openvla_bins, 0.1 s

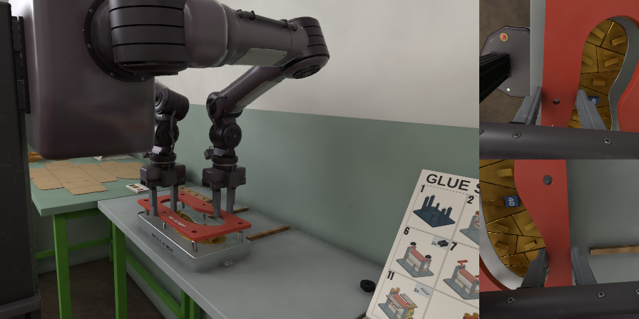R -44 140 926, -3 98 18, 79 -8 61, 31. L -203 134 926, -2 98 19, 79 -10 60, 45. Base. Camera 399, 3 -98 -19

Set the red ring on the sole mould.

128 130 128 128 128 128 0 128 130 128 128 128 128 82 128 128 128
